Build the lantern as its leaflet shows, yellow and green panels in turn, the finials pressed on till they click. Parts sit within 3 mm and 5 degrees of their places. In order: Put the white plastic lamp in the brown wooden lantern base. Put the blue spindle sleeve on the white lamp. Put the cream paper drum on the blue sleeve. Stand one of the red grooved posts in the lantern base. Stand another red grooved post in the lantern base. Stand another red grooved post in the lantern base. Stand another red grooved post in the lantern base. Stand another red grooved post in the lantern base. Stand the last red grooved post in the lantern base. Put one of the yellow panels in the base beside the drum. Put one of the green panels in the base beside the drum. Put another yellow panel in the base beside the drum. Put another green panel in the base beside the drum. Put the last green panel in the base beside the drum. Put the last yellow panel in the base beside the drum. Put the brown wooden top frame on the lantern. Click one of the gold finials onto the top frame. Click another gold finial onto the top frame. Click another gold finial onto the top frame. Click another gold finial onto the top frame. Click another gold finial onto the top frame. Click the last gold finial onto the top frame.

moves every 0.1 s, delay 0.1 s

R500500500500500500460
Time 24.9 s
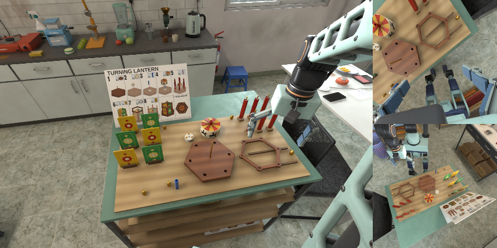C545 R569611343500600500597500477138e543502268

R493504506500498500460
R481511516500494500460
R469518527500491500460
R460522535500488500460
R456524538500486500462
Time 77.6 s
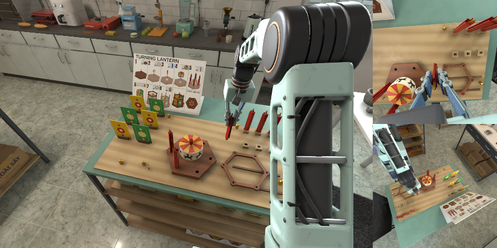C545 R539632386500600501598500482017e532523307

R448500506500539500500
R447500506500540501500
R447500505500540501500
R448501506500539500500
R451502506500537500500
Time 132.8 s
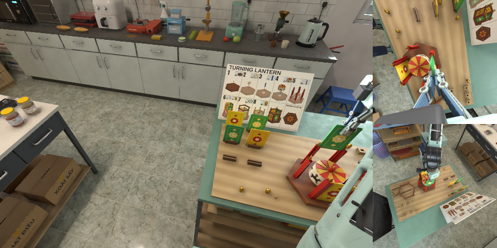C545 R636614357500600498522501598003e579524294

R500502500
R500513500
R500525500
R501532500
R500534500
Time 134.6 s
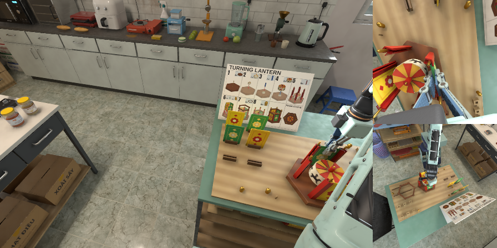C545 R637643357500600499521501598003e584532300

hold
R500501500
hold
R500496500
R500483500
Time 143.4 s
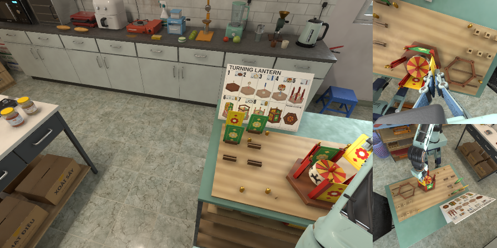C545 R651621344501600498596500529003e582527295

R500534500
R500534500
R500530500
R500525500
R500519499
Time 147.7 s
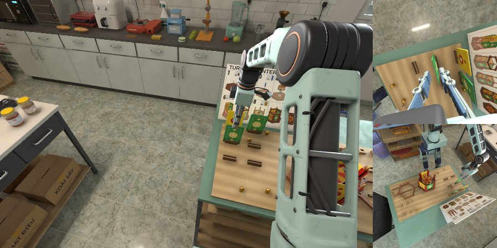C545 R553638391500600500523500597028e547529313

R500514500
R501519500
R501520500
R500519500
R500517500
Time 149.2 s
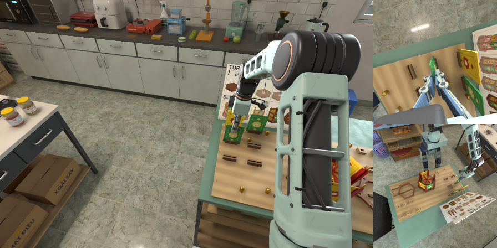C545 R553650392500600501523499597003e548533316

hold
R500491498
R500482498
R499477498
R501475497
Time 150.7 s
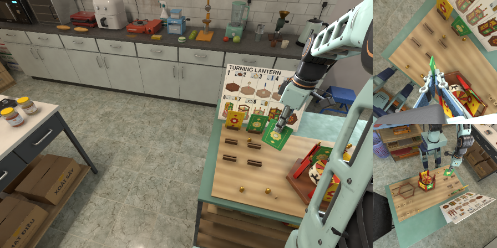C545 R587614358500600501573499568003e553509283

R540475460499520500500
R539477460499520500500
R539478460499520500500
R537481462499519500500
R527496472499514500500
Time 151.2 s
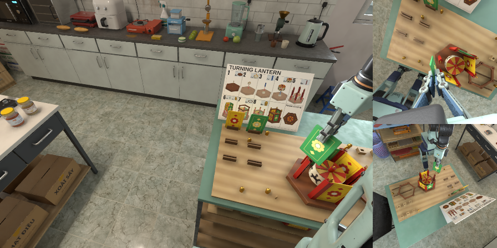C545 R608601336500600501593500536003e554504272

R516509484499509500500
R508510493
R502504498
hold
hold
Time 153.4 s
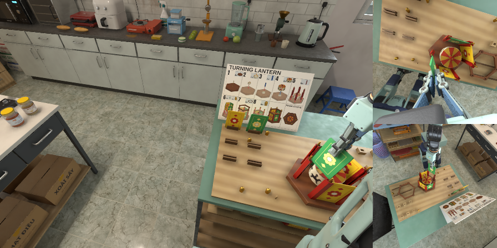C545 R614611333500600500596500528003e558506275

R500506500
R500505500
R500503500
hold
hold
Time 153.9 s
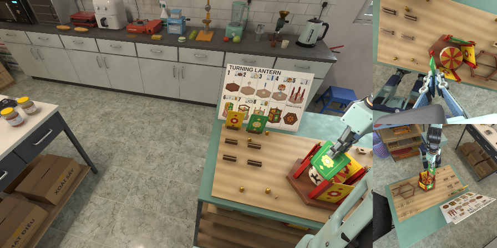C545 R614614333500600500596500528003e558507276

R500513500
R500526500e503506513
R500533500
R500533500
R500534500
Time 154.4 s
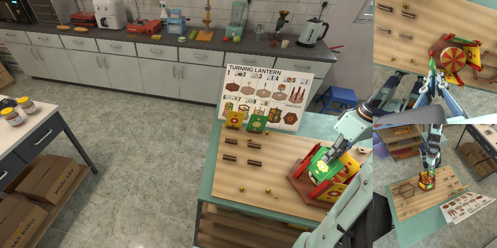C545 R614625333500600500596500529003e560509282

R500533500
R500530500
R500526500
R500519500
R500513500
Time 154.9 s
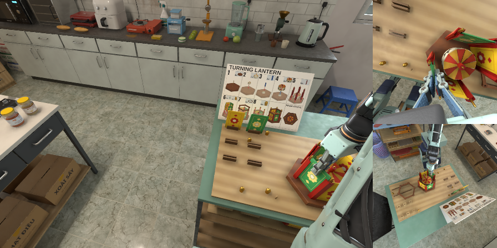C545 R614641333500600500596500529003e565514288

R500506500
hold
hold
R500502500
R500501500500500501515
hold
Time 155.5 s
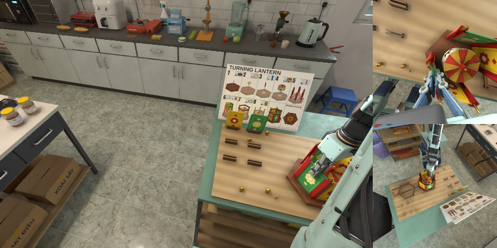C545 R614643333500600500596500529003e565514289

hold
hold
R500497500
R500484500
R499469501500500500507
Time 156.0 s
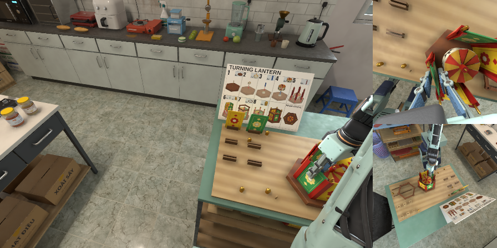C545 R614642333499600500596501529021e565513287

R497458506500503499500
R495456513499509500500
R491470527499521500500
R487489539499532500500
R484500547500537501500
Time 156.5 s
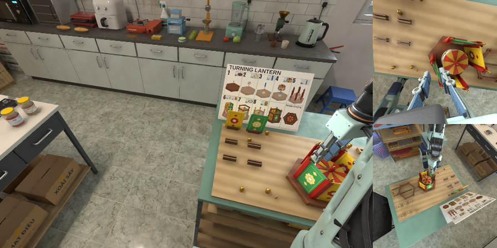C545 R611623341500600500600500506028e558511287

R483504549500537501500
R483506548500538500500
R483507548500538499500
R484507548501537500500
R484508548501537500500
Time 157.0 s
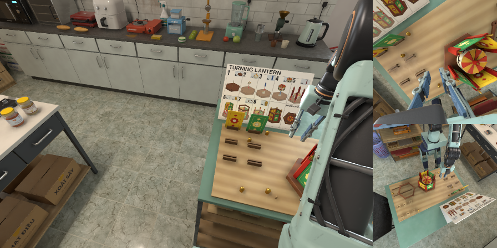C545 R601626367500600499580499440028e554522304

R483508548501538500500
R483508548501538500500
R483507548500538500500
R484508547500537500500
R485509547501538499500
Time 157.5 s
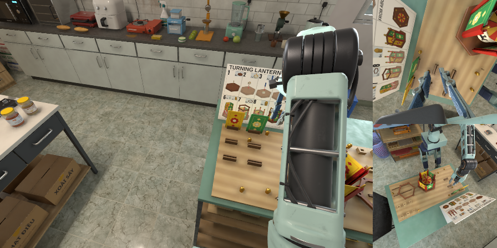C545 R592630393500600499521499402028e549540321

R486511543501535499500
R490516530501524500500
R496519515501511500500
R499512506502504500500
hold
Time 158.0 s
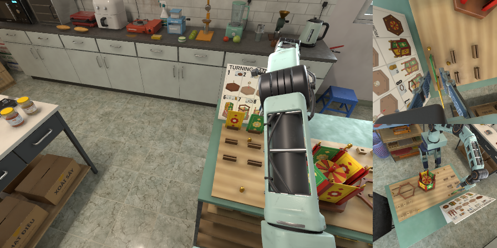C545 R586638409501600499477499403028e550556330

hold
R500500500500500500500
hold
R501500500
hold
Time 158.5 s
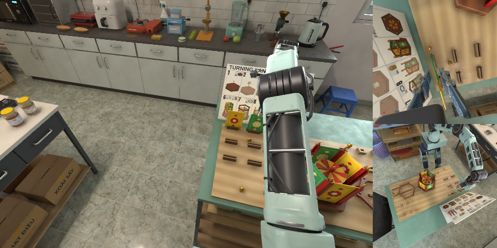C545 R586638410501600500477500403028e550556329

R501501500
R502507500
R504514500
R504519500
R502521500
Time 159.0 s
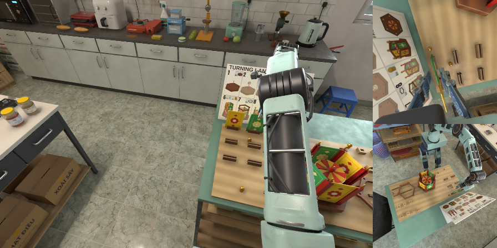C545 R587642410501600500477500403028e551558330

R500519500
R499516500
R499510500
hold
hold
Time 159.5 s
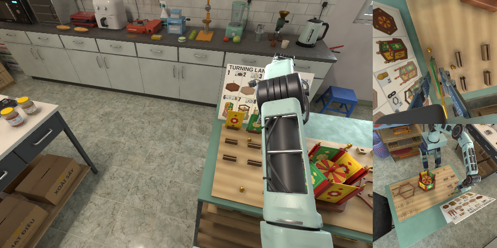C545 R587650409501600500477500403028e551561331

R500499501500500500472
hold
hold
hold
hold
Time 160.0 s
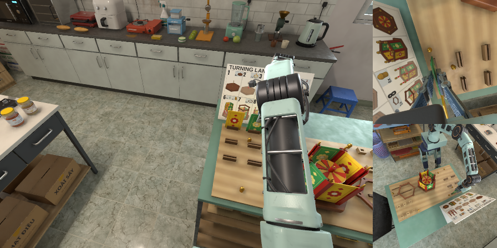C545 R587650410501600500477500403003e551561331

hold
R500500499
hold
hold
R500491500
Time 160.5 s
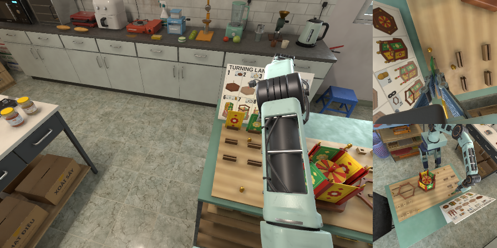C545 R587650410501600501477501403003e551561331

R500482500
R500476499
R501475498e497491497
R506470491500497500500
R512465481500493500500
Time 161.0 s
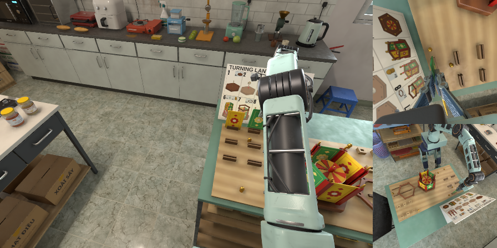C545 R587639409501600500477501403003e550555329

R520464469500489500500
R526468461499487500500
R528471458499486500500
R529471458499485500500
R529470457499485500500
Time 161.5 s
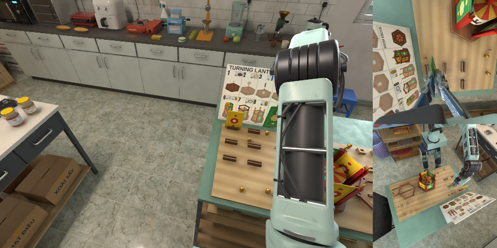C545 R600621390501600501500501400003e552534316

R528470458499485500500
R529471458499485500500
R529472458499485500500
R529475457499485500500
R530480455499484500500
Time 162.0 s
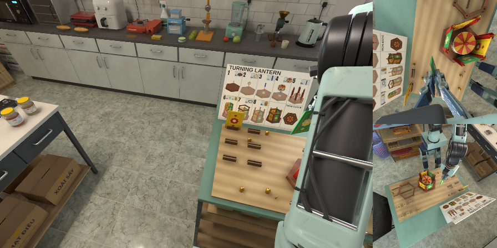C545 R616605367500600501528501404003e558521301

R532487453499484500500
R533493452499483500500
R533496452500483500500
R533497451500483500500
R532497452499483500500
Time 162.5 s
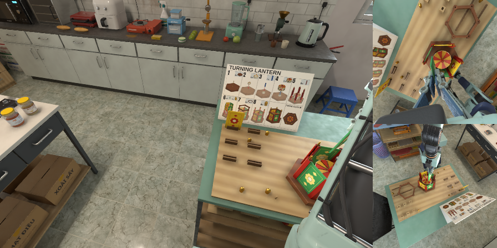C545 R634600342500600501557501418003e565515289

R530499456499484500500
R521508469499489500500
R511516483500494499500
R505513494
hold
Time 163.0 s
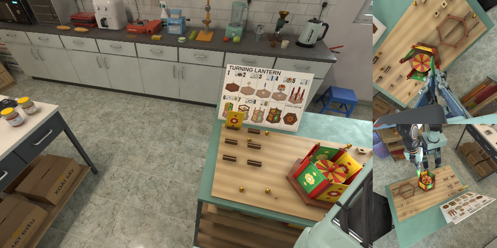C545 R646604324500600500573500431003e570514285

hold
hold
hold
hold
R501501501499500500500e500504505
R503503502e502505508
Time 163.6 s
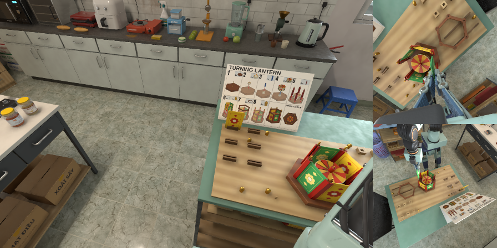C545 R647604325500600499573499431003e570515286

R503504502499501500500
R502505500
R501506499
R500506500
R500505500
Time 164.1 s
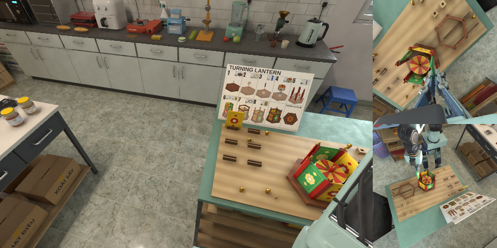C545 R647607325500600499572499431003e571516288

R500505500
R500506500
R500506500
R500505500
R500505500
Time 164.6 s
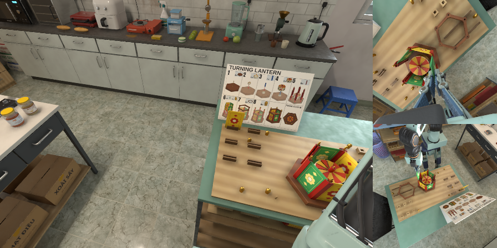C545 R647610325500600499572499431003e571516288

R500506500
R500506500
R500505500
R500505500
R500504500
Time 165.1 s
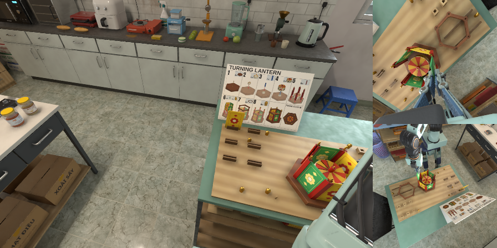C545 R647613325500600499572499431003e572517289

hold
hold
R500512500
R500526500
R500534500
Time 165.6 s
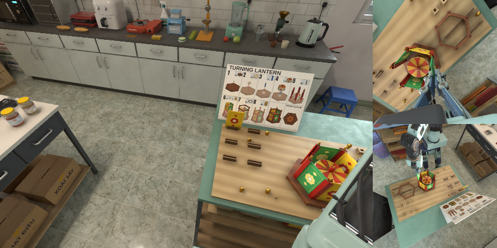C545 R647619325500600498572499431003e573518290

R501534500
R500534500
R500533500
R500530500
R500526500
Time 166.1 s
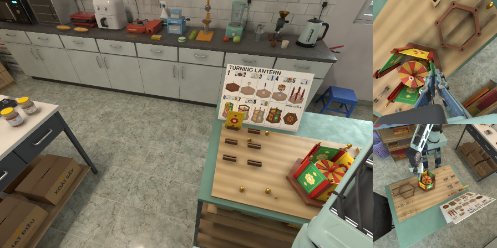C545 R648637325500600498572499431003e577524295

R500519500
R500512500
R500505500
hold
hold
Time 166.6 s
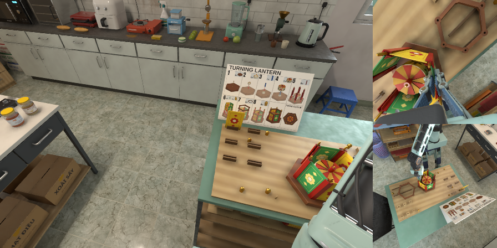C545 R648643325500600499572499431003e579526296

R500501500500500500515
hold
hold
hold
R500497500
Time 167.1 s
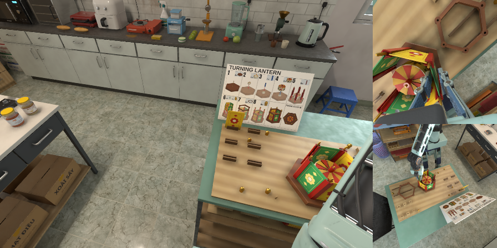C545 R648643325500600499572499431021e579526296

R500484500
R500468501500500500507
R497454504
R491449509499502501500
R477467524499508501500
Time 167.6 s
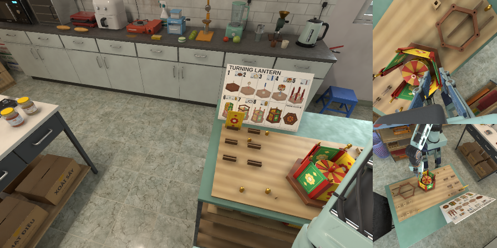C545 R646625327500600499571499430028e573520292

R464488539500513500500
R457502546500515500500e474501517
R456504546500515500500
R457505545500515500500
R457505545500515500500
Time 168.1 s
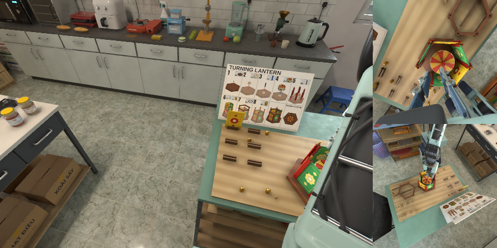C545 R624623350501600499550499413028e560520299

R457505546500515501500
R457505546500515501500
R458505546501515500500
R458505545501514500500
R458504545501514500500
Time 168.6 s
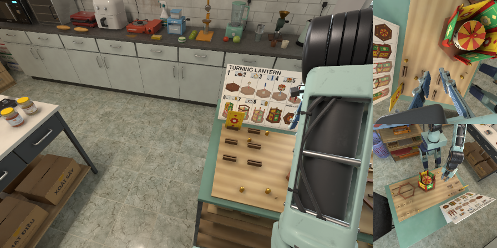C545 R600626374500600499524499403028e549526310

R457504546501515500500
R457505545501515500500
R458505545501515500500
R458505546501515500500
R459505545501515500500
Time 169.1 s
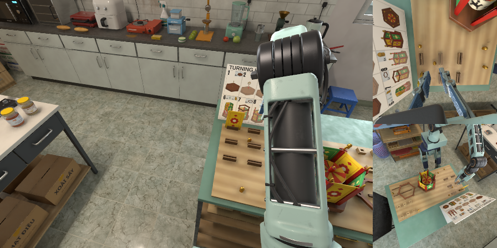C545 R576628399501600499496499400028e540539321

R460508544501515500500
R464513540501514500500
R476521526501508501500
R489525513501503501500
R498515504
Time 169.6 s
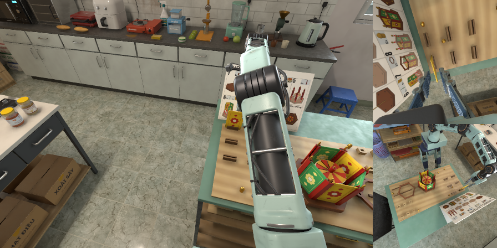C545 R560637416501600499477500403028e538558331

R500505501
hold
hold
R501507500
R501514500500499499500
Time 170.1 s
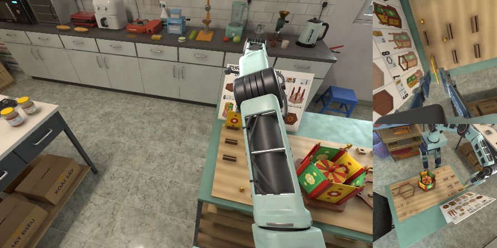C545 R560639416501600500477500403028e538559331

R500519500
R499520501
R500519500
R501516500
R500509500
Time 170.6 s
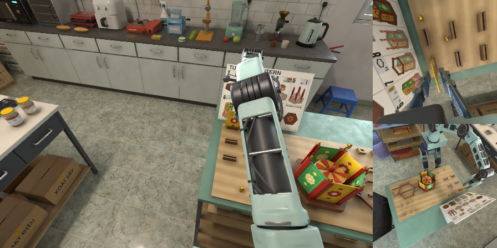C545 R560649416501600500478500403028e537562332

hold
hold
R500500500500500500472
hold
hold
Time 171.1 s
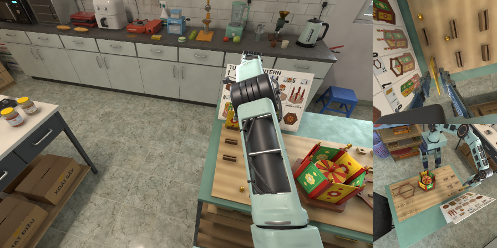C545 R560650416501600500478500403018e537563332

hold
hold
hold
hold
hold
R500491499
